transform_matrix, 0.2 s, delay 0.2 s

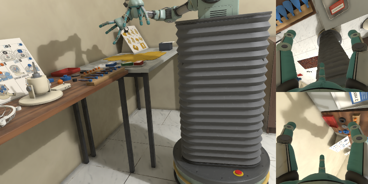R 718 -239 990, 79 31 -54, -41 90 -9, 142, tips 0 -82 147, 71 41 147, -71 41 147. L 447 -71 1036, 0 0 -100, 0 -100 0, 142, tips 0 82 147, 71 -41 147, -71 -41 147. Base. Camera 107 1210 1029, 27 -91 -30, -96 -26 -10
right matrix: -0.456 -0.415 0.788 0.718 -0.297 0.905 0.305 -0.239 -0.839 -0.095 -0.535 0.990; gripper: 0.142; thumb: 0.000 -0.082 0.147; index: 0.071 0.041 0.147; middle: -0.071 0.041 0.147
left matrix: 1.000 0.000 -0.002 0.447 0.000 -1.000 0.002 -0.071 -0.002 -0.002 -1.000 1.036; gripper: 0.142; thumb: 0.000 0.082 0.147; index: 0.071 -0.041 0.147; middle: -0.071 -0.041 0.147
base: 0.000 0.000 0.000

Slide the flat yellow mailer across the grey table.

right matrix: -0.444 -0.379 0.812 0.731 -0.471 0.869 0.149 -0.275 -0.762 -0.316 -0.565 0.995
left matrix: 1.000 0.000 -0.001 0.447 0.000 -1.000 0.001 -0.071 -0.001 -0.001 -1.000 1.036
